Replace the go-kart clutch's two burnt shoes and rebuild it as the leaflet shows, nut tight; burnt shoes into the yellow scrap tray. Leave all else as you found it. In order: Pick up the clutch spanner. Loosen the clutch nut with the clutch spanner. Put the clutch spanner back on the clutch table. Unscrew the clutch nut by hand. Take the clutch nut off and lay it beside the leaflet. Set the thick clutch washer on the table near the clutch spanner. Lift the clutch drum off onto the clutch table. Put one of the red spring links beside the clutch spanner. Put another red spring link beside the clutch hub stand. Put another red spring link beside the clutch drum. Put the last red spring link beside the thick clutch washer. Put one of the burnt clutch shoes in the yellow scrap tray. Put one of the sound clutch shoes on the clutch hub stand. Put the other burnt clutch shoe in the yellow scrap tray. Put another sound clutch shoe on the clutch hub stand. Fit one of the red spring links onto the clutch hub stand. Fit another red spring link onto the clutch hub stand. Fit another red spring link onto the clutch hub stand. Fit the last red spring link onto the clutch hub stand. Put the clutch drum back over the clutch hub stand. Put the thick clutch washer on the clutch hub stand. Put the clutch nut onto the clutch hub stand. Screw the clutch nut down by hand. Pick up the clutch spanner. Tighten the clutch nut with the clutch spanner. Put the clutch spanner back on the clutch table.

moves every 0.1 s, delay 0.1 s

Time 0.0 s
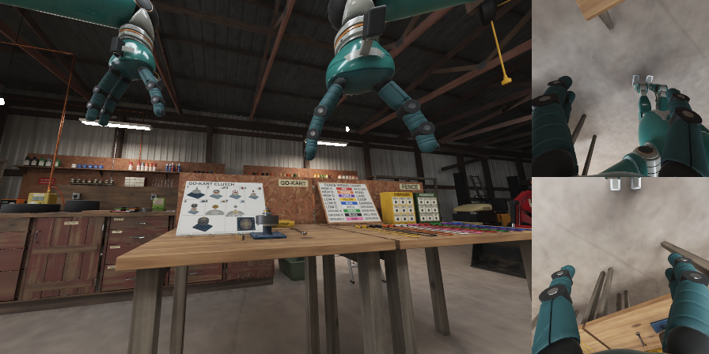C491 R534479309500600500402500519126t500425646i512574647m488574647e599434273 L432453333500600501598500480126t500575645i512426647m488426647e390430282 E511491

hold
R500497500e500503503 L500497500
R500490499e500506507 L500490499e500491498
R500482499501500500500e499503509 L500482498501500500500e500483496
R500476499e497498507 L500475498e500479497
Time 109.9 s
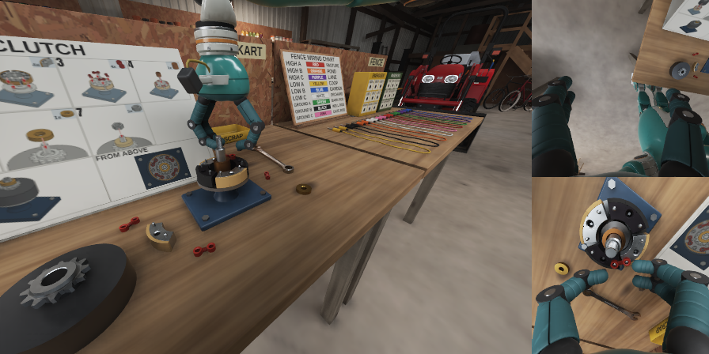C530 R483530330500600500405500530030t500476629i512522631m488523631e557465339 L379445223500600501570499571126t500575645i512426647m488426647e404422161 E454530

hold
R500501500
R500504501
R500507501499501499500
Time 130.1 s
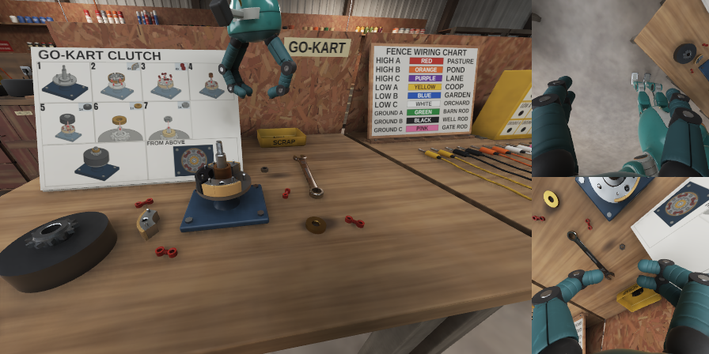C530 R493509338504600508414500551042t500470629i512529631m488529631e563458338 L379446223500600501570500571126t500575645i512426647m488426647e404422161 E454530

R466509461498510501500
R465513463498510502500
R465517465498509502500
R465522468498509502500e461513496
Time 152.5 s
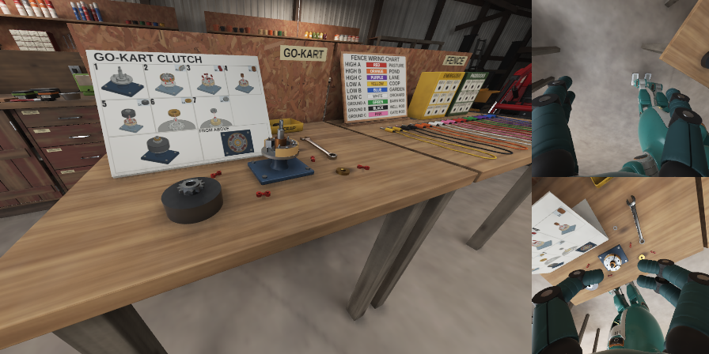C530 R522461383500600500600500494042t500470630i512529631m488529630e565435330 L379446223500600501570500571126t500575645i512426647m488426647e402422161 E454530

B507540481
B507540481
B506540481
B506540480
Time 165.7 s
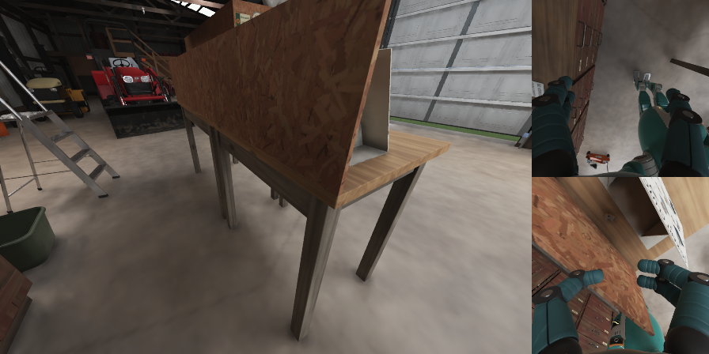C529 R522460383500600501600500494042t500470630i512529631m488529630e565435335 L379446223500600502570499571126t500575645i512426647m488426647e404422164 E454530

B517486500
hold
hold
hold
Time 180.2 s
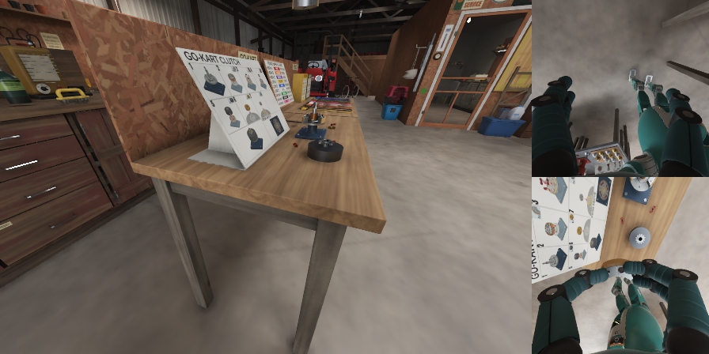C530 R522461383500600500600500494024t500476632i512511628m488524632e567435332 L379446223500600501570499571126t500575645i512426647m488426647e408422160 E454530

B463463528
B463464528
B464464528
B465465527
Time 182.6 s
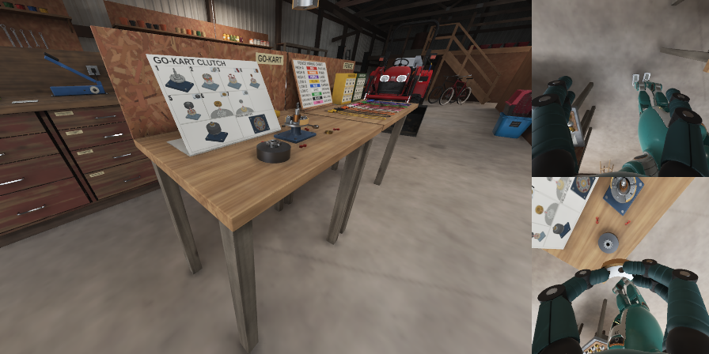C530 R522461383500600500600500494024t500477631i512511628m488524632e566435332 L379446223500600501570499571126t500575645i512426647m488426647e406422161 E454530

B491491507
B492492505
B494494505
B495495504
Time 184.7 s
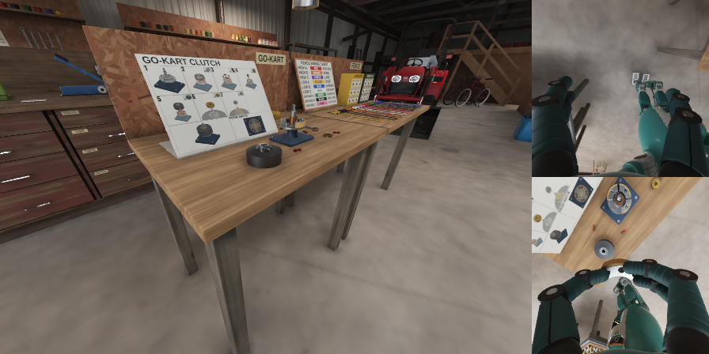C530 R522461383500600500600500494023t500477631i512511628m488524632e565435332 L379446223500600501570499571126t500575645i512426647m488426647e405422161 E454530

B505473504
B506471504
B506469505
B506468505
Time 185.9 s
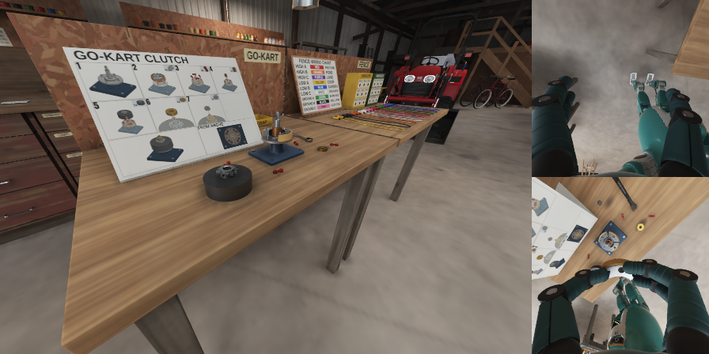C530 R522461383499600500600501494024t500477631i512511628m488524632e565435332 L379446223500600501570499571126t500575645i512426647m488426647e404422161 E454530

B508461506
B507461505
B507461505
B507462506
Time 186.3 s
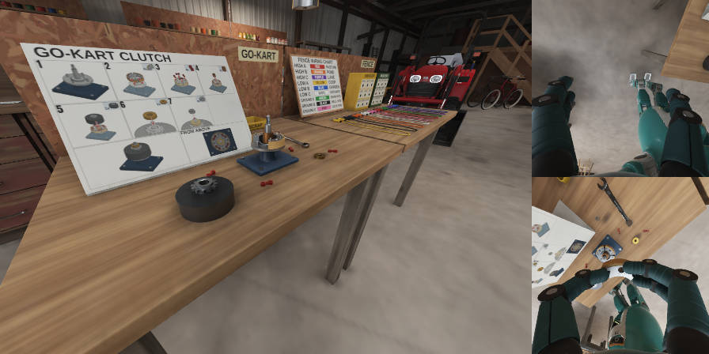C530 R522461383500600500600500494024t500477631i512511628m488524632e565435332 L379446223500600501570499571126t500575645i512426647m488426647e404422161 E454530

B507464506
B507465505
B507466505
B506466505
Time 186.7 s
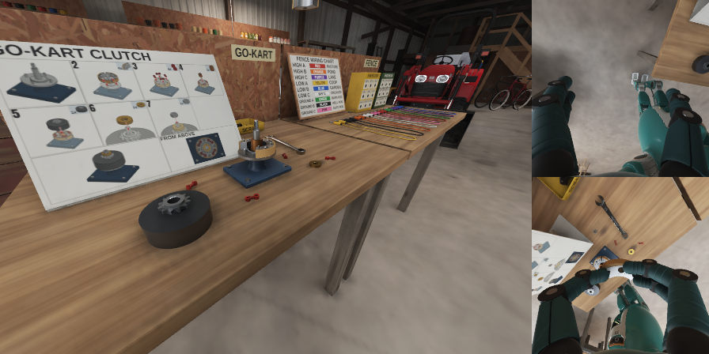C530 R522461383500600500600500494024t500477631i512511628m488524632e565435332 L379446223500600501570499571126t500575645i512426647m488426647e405422161 E454530

B506469504
B506470504
B505472504
B504475504
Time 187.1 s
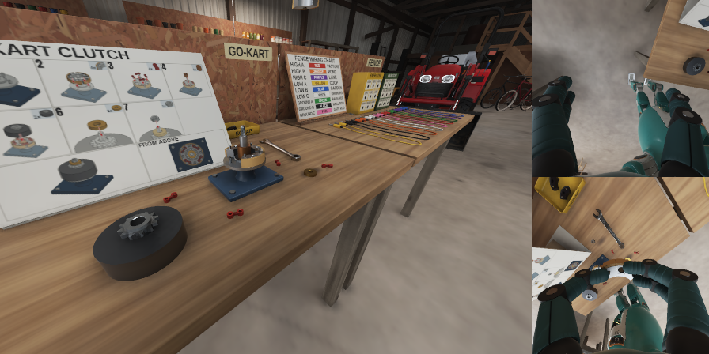C530 R522461383499600500600501494024t500477631i512511628m488524632e565435332 L379446223500600501570500571126t500575645i512426647m488426647e404422161 E454530

B504477504
B504479503
B504482502
B503484502
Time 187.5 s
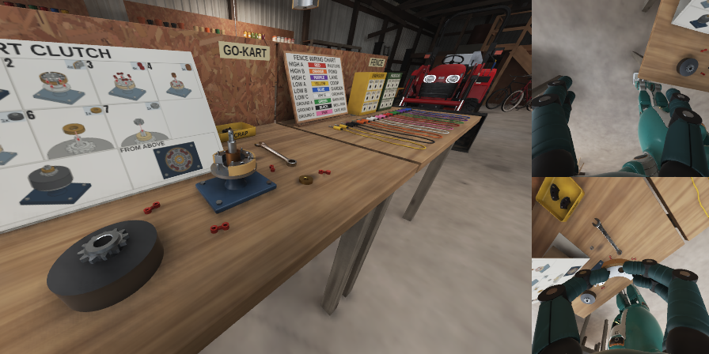C530 R522461383499600500600501494024t500477631i512511628m488524632e565435332 L379445223500600501570500571126t500575645i512426647m488426647e404422161 E454530

B503487502
B502490502
B501492501
B501495501
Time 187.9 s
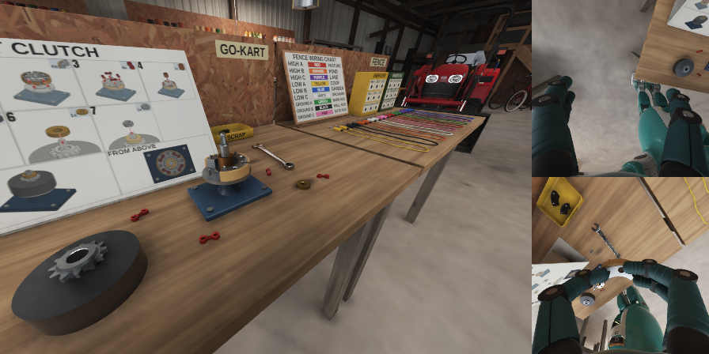C530 R522461383499600500600501494024t500477631i512511628m488524632e565435332 L379446223500600501570500571126t500575645i512426647m488426647e404422161 E454530

hold
hold
hold
hold
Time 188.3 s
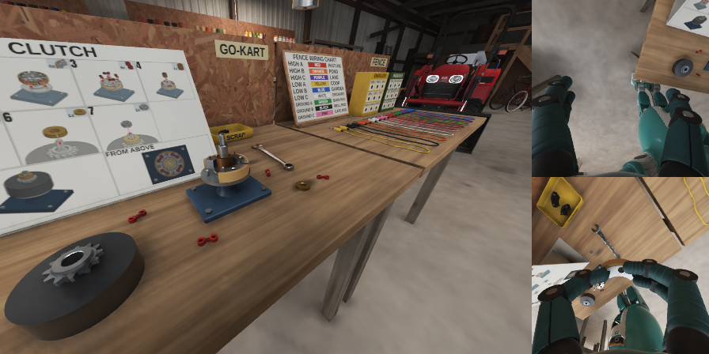C530 R522461383500600500600500494024t500477631i512511628m488524632e565435332 L379446223500600501570499571126t500575645i512426647m488426647e405422161 E454530

hold
hold
hold
hold
R496504494500498500500
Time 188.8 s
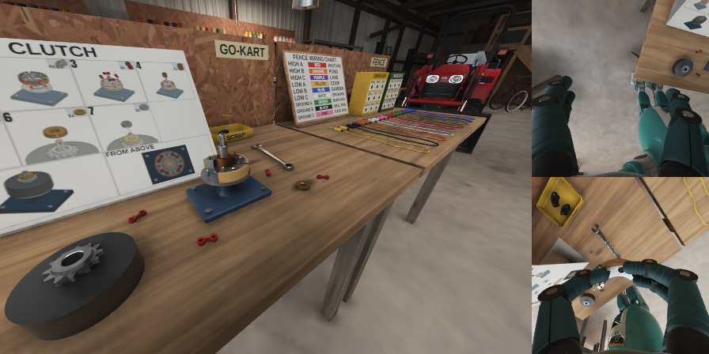C530 R522461383499600500600501494024t500477631i512511628m488524632e565435332 L379446223500600501570499571126t500575645i512426647m488426647e404422161 E454530

R491510488500493500500
R485518481500482500500e514503498
R480524474500471500500e515504498
R476527469499466500500e510506500
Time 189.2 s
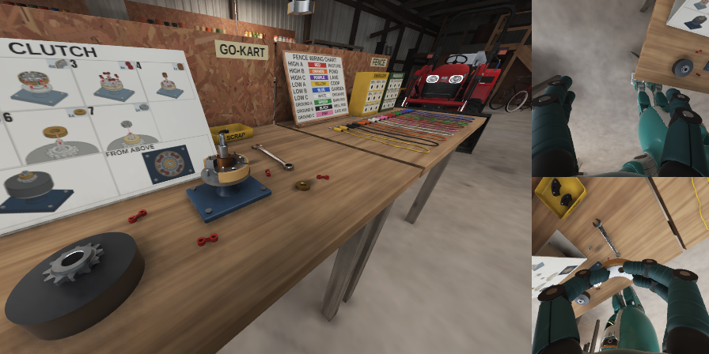C530 R517467377500600501599500513024t500477631i512511628m488524632e570437332 L379446223500600501570499571126t500575645i512426647m488426647e404422161 E454530

R474527467499464500500
R473527466499463500500
R472523465499464501500
R472524465499464500500
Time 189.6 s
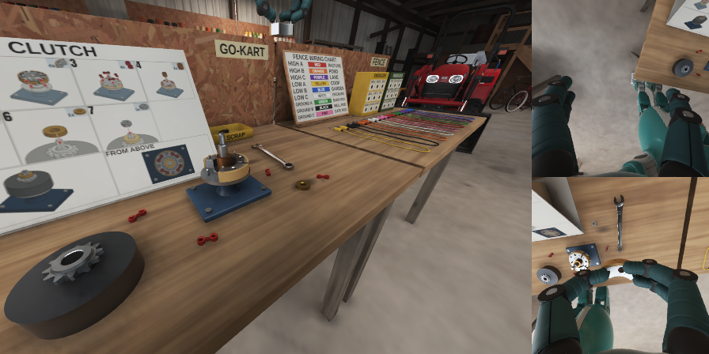C530 R505478362500600500577500563024t500477631i512511628m488524632e571440333 L379445223500600501570499571126t500575645i512426647m488426647e404422161 E454530

R472525464500463500500
R472525465500464500500
R473525465499465500500e484505504
R473526465499464500500
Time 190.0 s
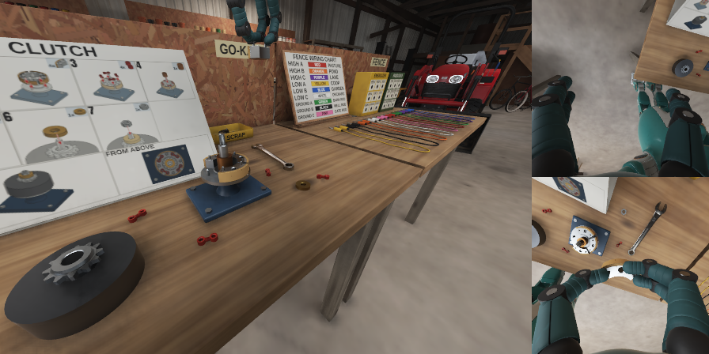C530 R493490347500600501532499595024t500477631i512511628m488524632e565443335 L379445223500600501570499571126t500575645i512426647m488426647e404422161 E454530

R474527465499464501500
R476530466499464500500
R478531468500464500500
R480533470500463501500
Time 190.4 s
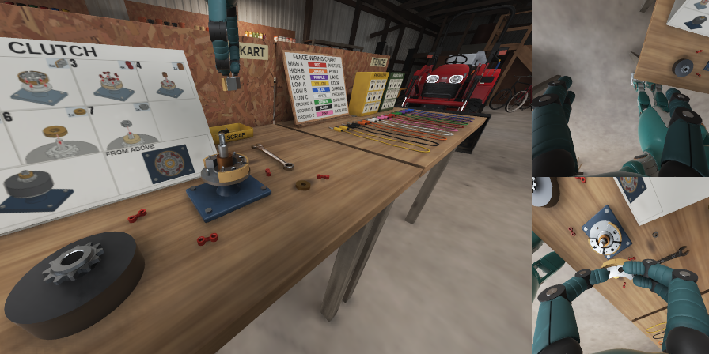C530 R482503331501600500477500597024t500477631i512511628m488524632e555449337 L379445223500600501570500571126t500575645i512426647m488426647e404422161 E454530

R482533472500463501500
R487528480500469500500
R493520488499477500500
R497510495499487500500
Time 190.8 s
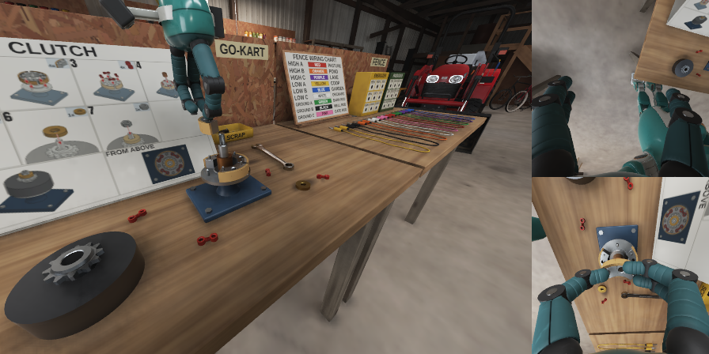C530 R475516321500600500433500574024t500477631i512511628m488524632e548455338 L379445223500600501570500571126t500575645i512426647m488426647e404422161 E454530

hold
hold
hold
R500507498
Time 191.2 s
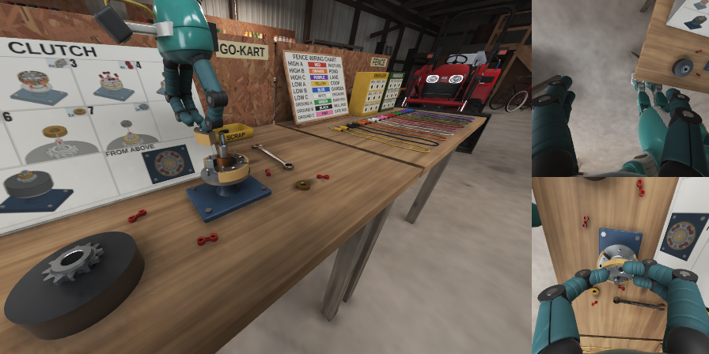C530 R475517320500600500428500569024t500477631i512511628m488524632e547456338 L379445223500600501570499571126t500575645i512426647m488426647e404422161 E454530

R500514495
R500517496
R500517499
R501517500
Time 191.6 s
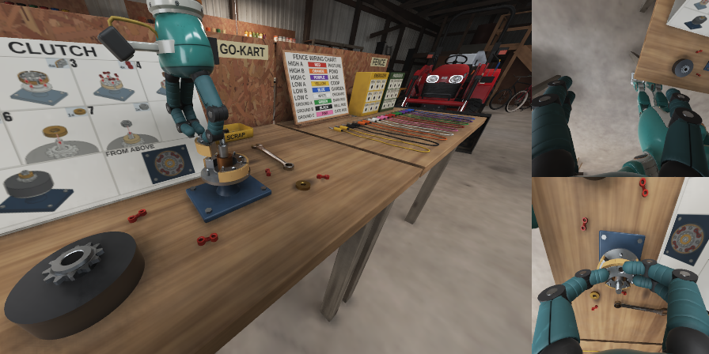C530 R474523319500600500428500569024t500477631i512511628m488524632e547459338 L379445223500600501570499571126t500575645i512426647m488426647e404422161 E454530

R501515500
R500508500
hold
hold
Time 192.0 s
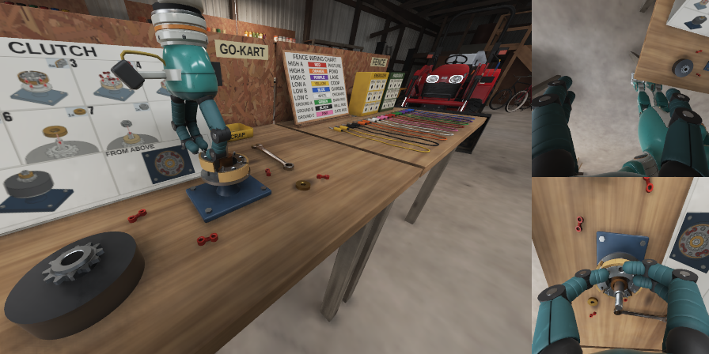C530 R475528319500600500428500569024t500477631i512511628m488524632e547461338 L379445223500600501570499571126t500575645i512426647m488426647e404422161 E454530

hold
R500501499499500502500
R500502499498500504500
R500504500498500503500
R500505500
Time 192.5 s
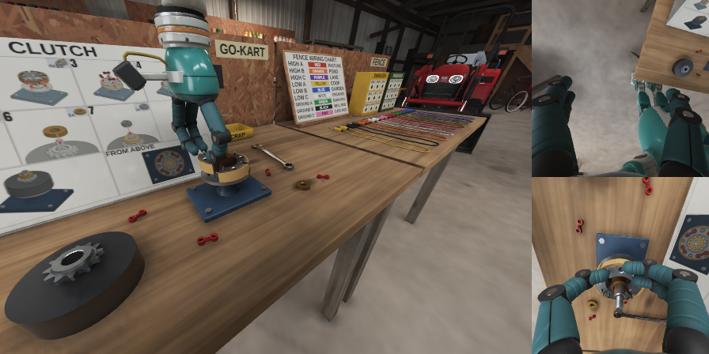C530 R475529319497600498428499569024t500477631i512511628m488524632e549462338 L379445223500600501570499571126t500575645i512426647m488426647e404422161 E454530

R500505500
R500505500
R500505500
R500504500500500501500
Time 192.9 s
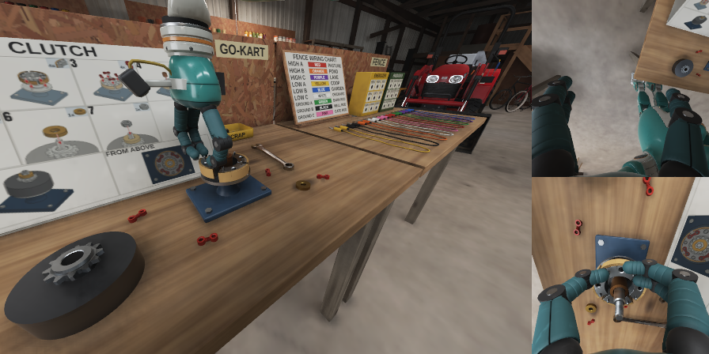C530 R474532319496600497428499569024t500477631i512511628m488524632e549464338 L379445223500600501570499571126t500575645i512426647m488426647e404422161 E454530

hold
hold
Rt500509496m500486494
Rt500504498m500493497
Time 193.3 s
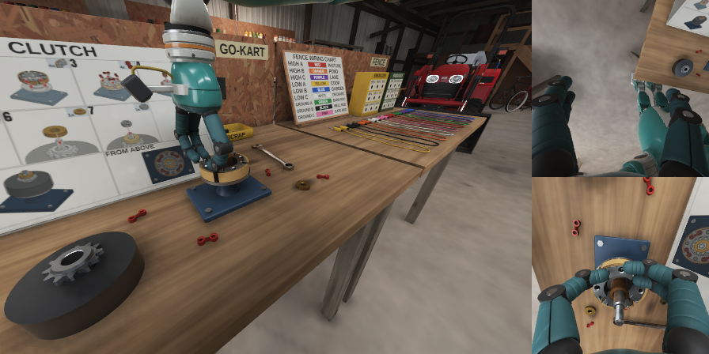C530 R474532319495600497428499569024t500477631i512511628m488524632e549464338 L379445223500600501570499571126t500575645i512426647m488426647e404422161 E454530

Rt500499500m500501500
R500499500500499500500t500498500i500502500m500502500
R500494500t500496500i500504500m500504500
R500490500t500493499i500512501m500507499
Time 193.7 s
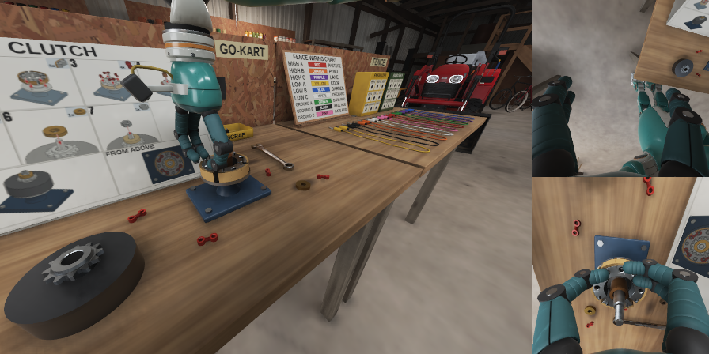C530 R474532319496600497427499569026t500476631i512512628m488525632e549463338 L379445223500600501570499571126t500575645i512426647m488426647e404422161 E454530

R500493500t500496499i500513502m500503499
Rm500500499
Rt500501499i500506501m500498499
Ri500503501
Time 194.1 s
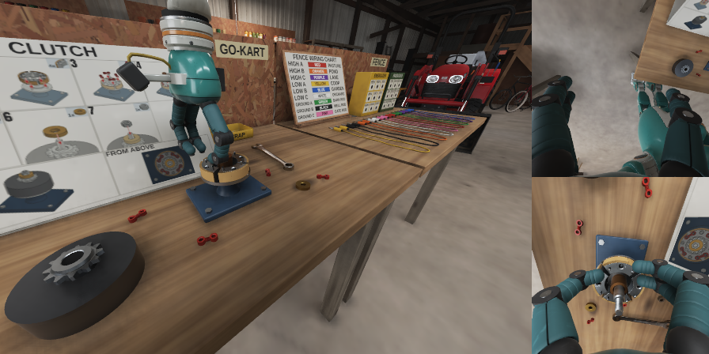C530 R474530319495600497427499569038t500471630i512524630m488529631e549463338 L379445223500600501570499571126t500575645i512426647m488426647e404422161 E454530

R500499499500499499500t500505499i500498501m500495499
R500495497500491499500i500499500m500498499
R499493493500481500500t500506498i500497499m500497499
R500495486500471499500t500499500i500499500m500499500
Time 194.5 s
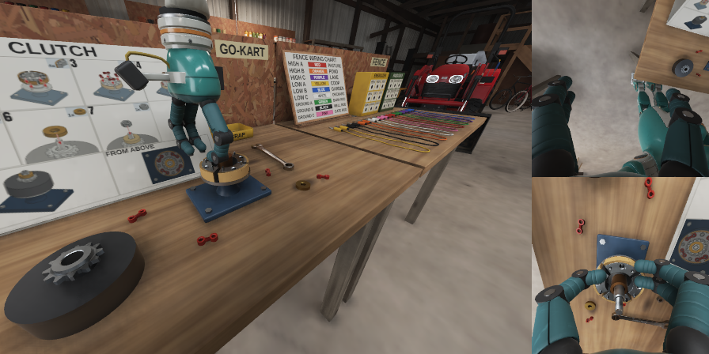C530 R474528318497600497421499561032t500475629i512525630m488525630e548462338 L379445223500600501570499571126t500575645i512426647m488426647e404422161 E454530

R502500478501463499500t500501499i500497499m500497499
R504508473501458499500t500500501i500499501m500498501e490502499
R505516471501456499500t500502500i500498500m500498500e489505498
R507522471501456500500t500499501i500501501m500501501e489510498
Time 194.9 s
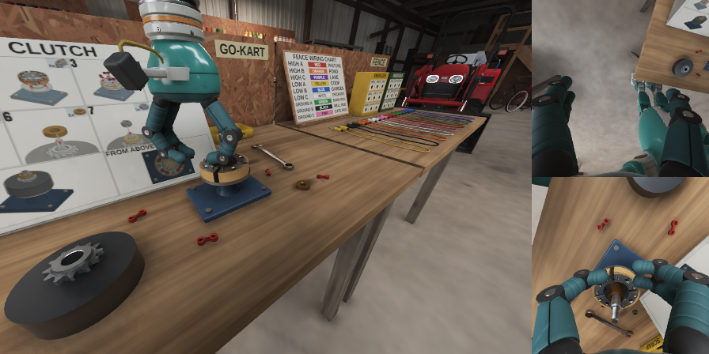C530 R476530308500600497400500508029t500476629i512523630m488523630e544464338 L379445223500600501570499571126t500575645i512426647m488426647e404422161 E454530

R509527472501457500500t500500501i500500501m500500501
R509531476501458499500
R507529481501460500500m500499500
R506525487501468500500
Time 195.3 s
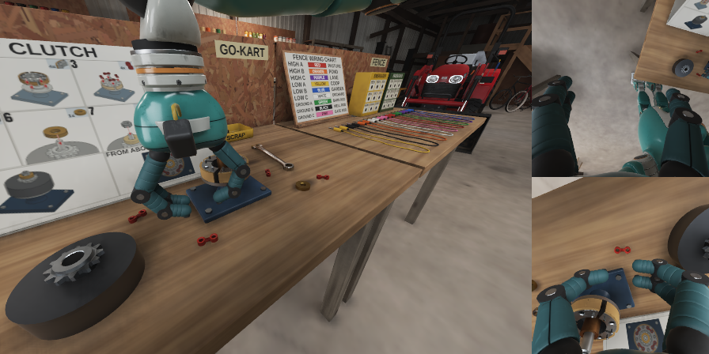C530 R479542296501600500416501446029t500476630i512523631m488523631e540471337 L379446223500600501570499571126t500575645i512426647m488426647e404422161 E454530

R504517494501477501500
R501509498500488501500
hold
R500500500
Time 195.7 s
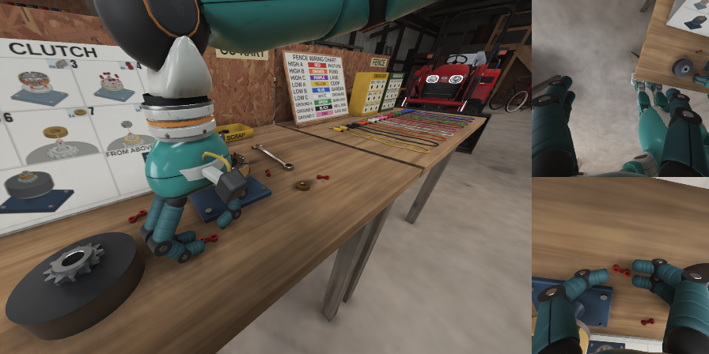C530 R480549294500600501435500424029t500477630i512523631m488522631e539474337 L379446223500600501570499571126t500575645i512426647m488426647e404422161 E454530

hold
hold
R500501500500504500500
R499502500500508500500
R498502500500513500500
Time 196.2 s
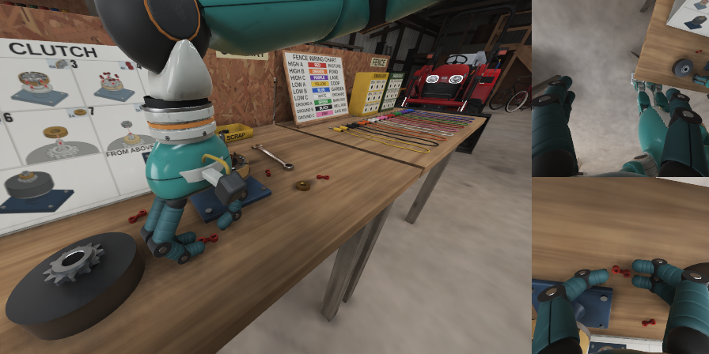C530 R480549294500600501430500428029t500477630i512522631m488522631e539474337 L379446223500600501570499571126t500575645i512426647m488426647e404422161 E454530

R499502500500516500500
R499503500500515500500
R499503500500512500500
R499505499499508500500
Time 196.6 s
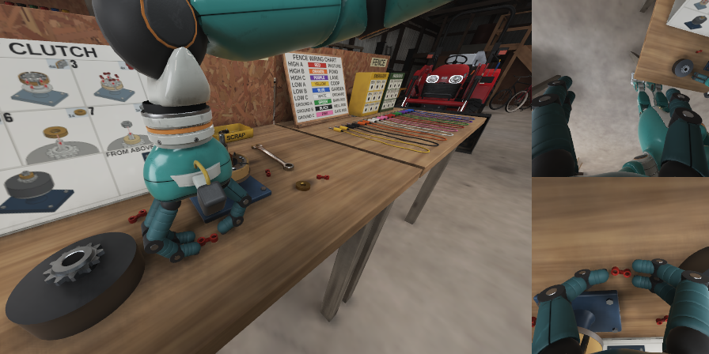C530 R480550294500600500416501445029t500477630i512522631m488522631e539476336 L379446223500600501570499571126t500575645i512426647m488426647e404422161 E454530

R500507499
R500506500
hold
hold
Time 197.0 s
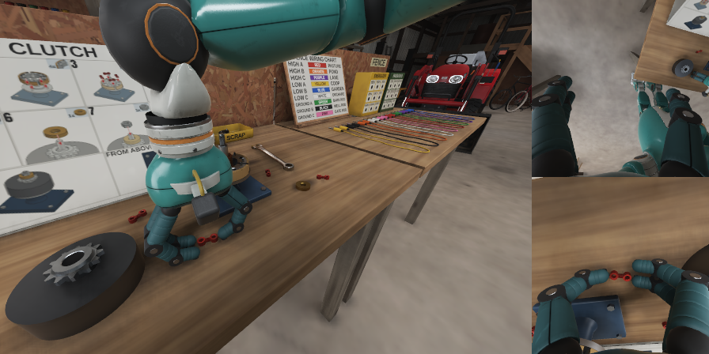C530 R480552294500600500415500447029t500477630i512522631m488522631e539477336 L379446223500600501570499571126t500575645i512426647m488426647e404422161 E454530

hold
Rt500505500i500494500m500495500
hold
Ri500494500m500495500
Rt500498499i500494499m500500499
Rt500500499i500499499m500498499
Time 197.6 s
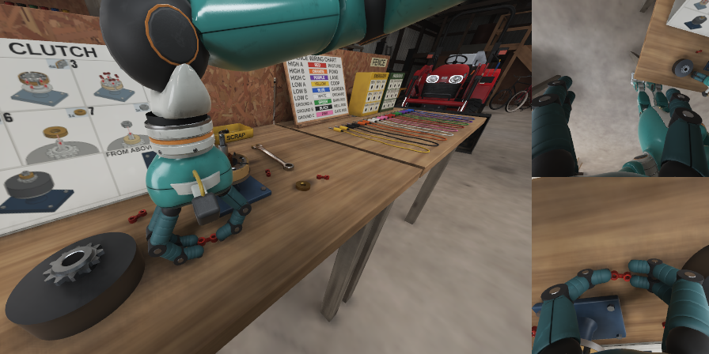C530 R480552294500600500415500447021t500480630i512516631m488520631e539477336 L379446223500600501570499571126t500575645i512426647m488426647e404422161 E454530

R500500500t500503498i500499499m500496498
Rt500505497i500499498m500495498
hold
Rt500505498i500497499m500494498
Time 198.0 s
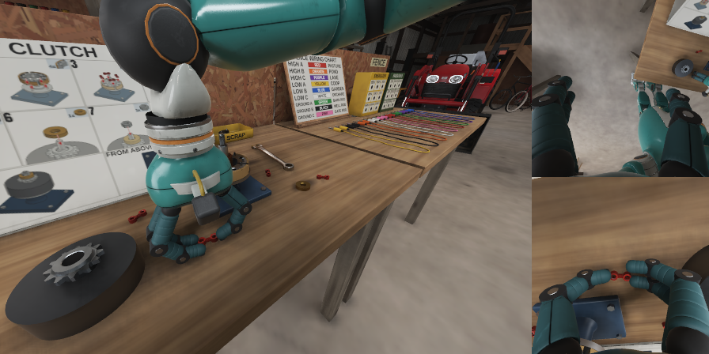C530 R480552294500600500415500447020t500480629i512514629m488519631e539477336 L379446223500600501570499571126t500575645i512426647m488426647e404422161 E454530

Ri500498500
hold
Rt500505498i500499500m500493497
hold
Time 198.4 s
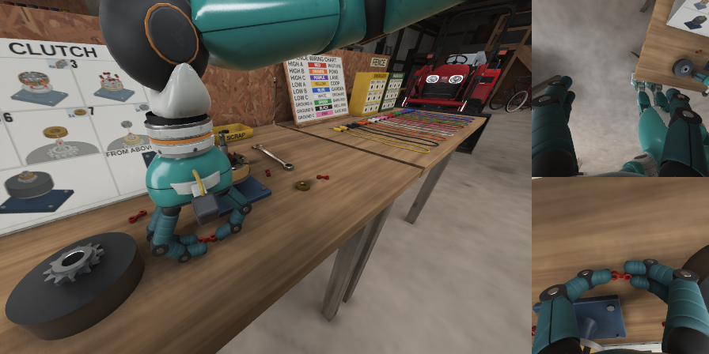C530 R480552294500600500415500447018t500480629i512512629m488520631e539477336 L379446223500600501570499571126t500575645i512426647m488426647e404422161 E454530

R500499500
R500498500e498495500
R500495500
R500492500
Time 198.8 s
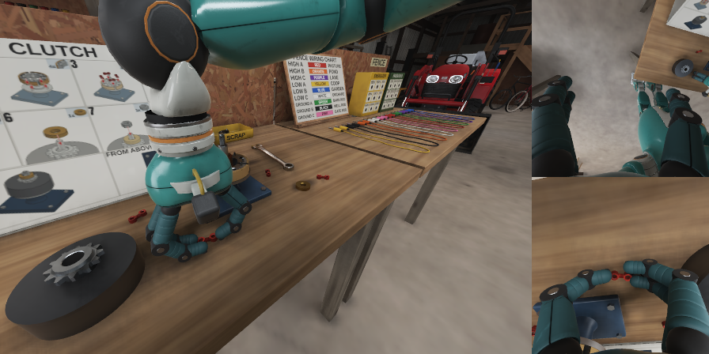C530 R480552294500600500415500447018t500480629i512512629m488520631e539476336 L379446223500600501570499571126t500575645i512426647m488426647e404422161 E454530

R500485501
R500477502
R500468510501506500500
R500460521501515500500
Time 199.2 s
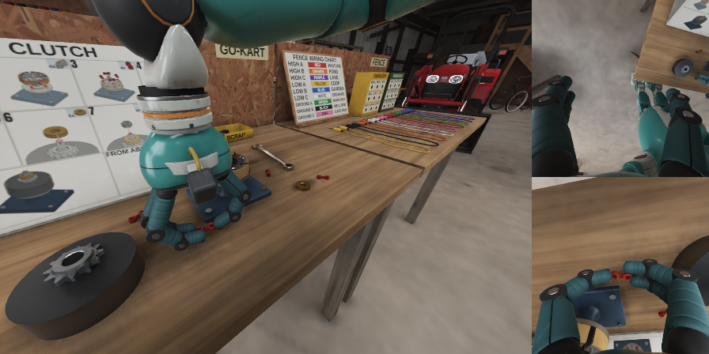C530 R480544295500600500414500448018t500480629i512512629m488520631e541470337 L379446223500600501570499571126t500575645i512426647m488426647e404422161 E454530

R501462531500523499500
R501471538500529499500
R500483537500528500500
R500498527500520500500
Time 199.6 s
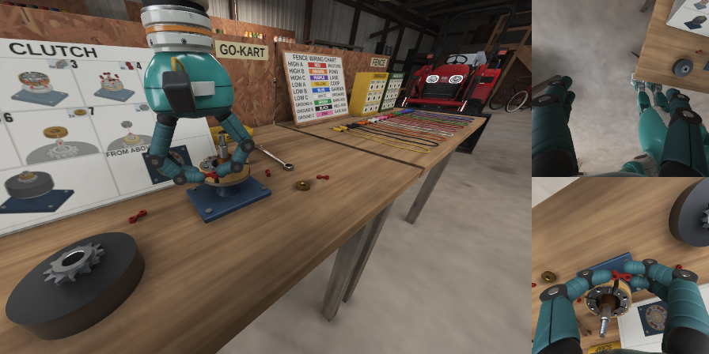C530 R480529309501600500402501483018t500480629i512512629m488520631e549462338 L379446223500600501570499571126t500575645i512426647m488426647e404422161 E454530

R501506516500512500500
hold
R500501501501501500500
hold
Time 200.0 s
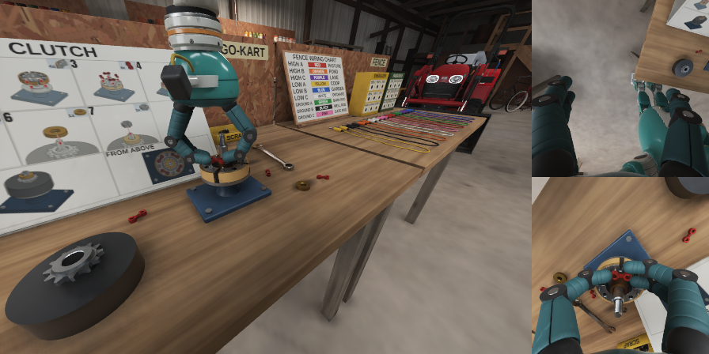C530 R480530315501600500400501498018t500480629i512512629m488520631e551463338 L379446223500600501570499571126t500575645i512426647m488426647e404422161 E454530

hold
R500501500500496500500
R501502500500492500500
R501503500500492500500
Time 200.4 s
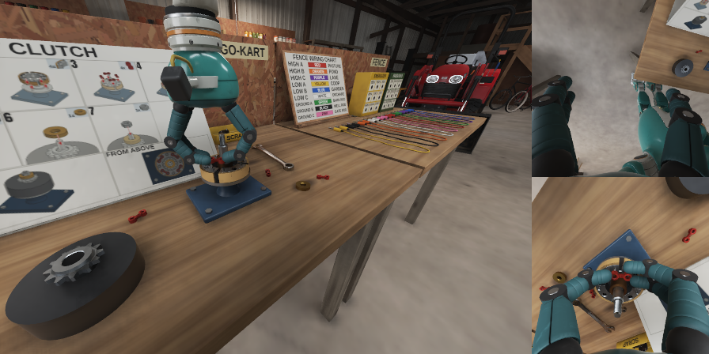C530 R480530315501600500400501494018t500480629i512512629m488520631e550463338 L379446223500600501570499571126t500575645i512426647m488426647e404422161 E454530

R500504500500493500500
R500506499m500492497
R500507499
R500505500
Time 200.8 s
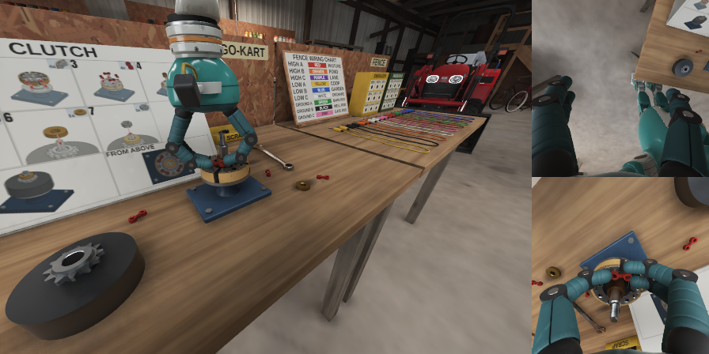C530 R480532314501600500401501486018t500480629i512512629m488520631e550464338 L379446223500600501570499571126t500575645i512426647m488426647e404422161 E454530

hold
hold
hold
Rt500502499m500496498
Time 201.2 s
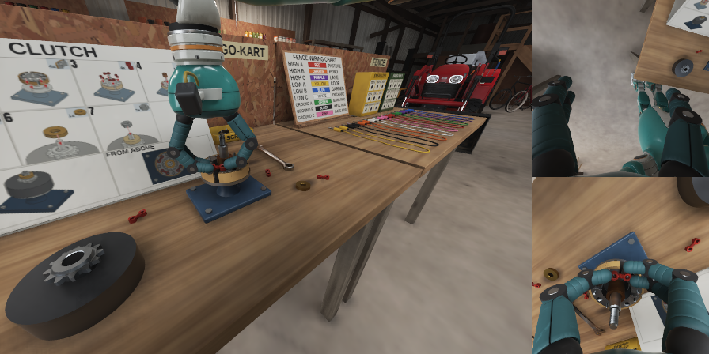C530 R480533315501600500401501486018t500480629i512512629m488520631e550465338 L379446223500600501570499571126t500575645i512426647m488426647e404422161 E454530

R500499500500499500500t500500499m500499500e500496500
R501493500500497500500t500498500i500502500m500502500
R504487500500492500500t500497500i500503500m500503500
R513482502500480500500t500495500i500507500m500505500
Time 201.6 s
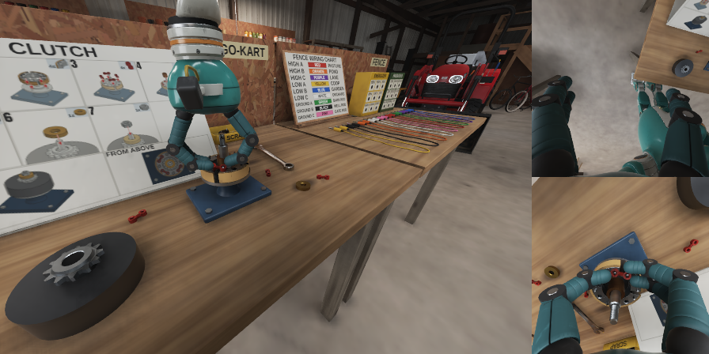C530 R481530315501600501402501480021t500479629i512513629m488521631e551462338 L379446223500600501570499571126t500575645i512426647m488426647e405422161 E454530

R523481506499468500500t500497500i500508501m500502500
R531487515499459500500t500499500i500507501
R534494524500454499500i500505501
R531504532500453499500m500499499
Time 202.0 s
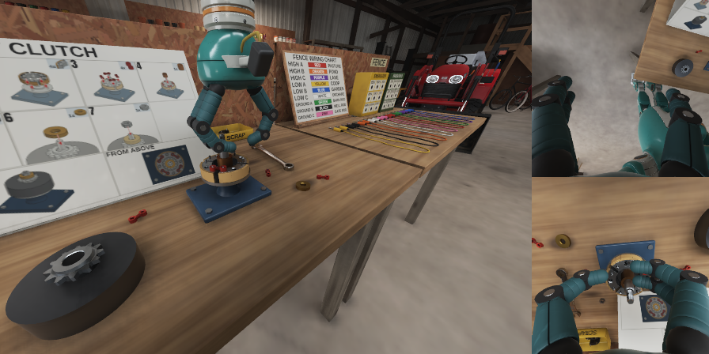C530 R494525321500600501429501429029t500476629i512521630m488523631e566458337 L379446223500600501570499571126t500575645i512426647m488426647e404422161 E454530

R525512536499454500500i500501501e530497494
R519521539499455500500e521502496
R515528540500456500500e511507498
R509534536501458500500
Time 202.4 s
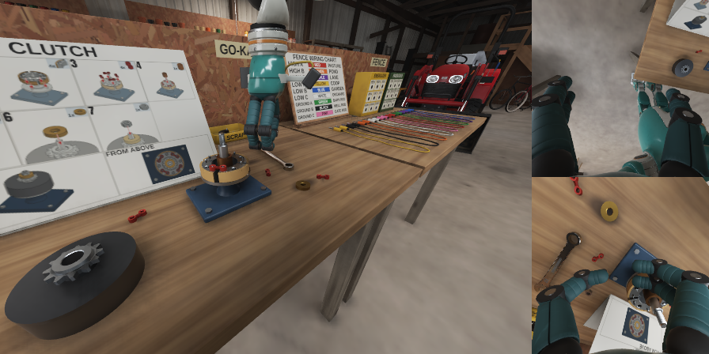C530 R503533338500600499490499401029t500476629i512522631m488522630e576458336 L379445223500600501570499571126t500575645i512426647m488426647e404422161 E454530

R503535531501460500500
R500533520500467499500
R499527512500476500500
R499516505501487500500
